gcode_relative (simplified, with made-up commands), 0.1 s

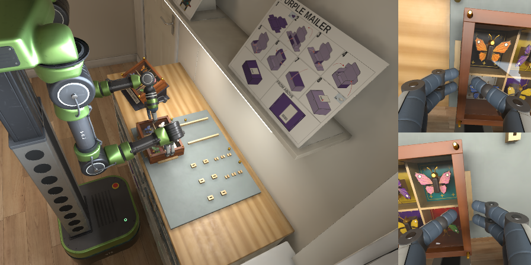R 422 -136 886, 0 -1 -100, -1 -100 1, 22, tips 0 -20 145, 12 19 147, -12 18 146. L 425 100 885, 0 -1 -100, -1 -100 1, 19, tips 0 18 145, 12 -18 146, -12 -18 147. Base. Camera 108 -903 1982, 36 56 -75, 90 -42 11

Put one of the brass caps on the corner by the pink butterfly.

T1 G91 G1 X3.9 Y-1.0 Z6.6 A0.0 B0.0 C3.5 S21.5
T2 G91 G1 X-1.2 Y2.9 Z13.5 A0.0 B0.0 C1.0 S20.5
T2 M100 (thumb) 0.0 1.6 1.0
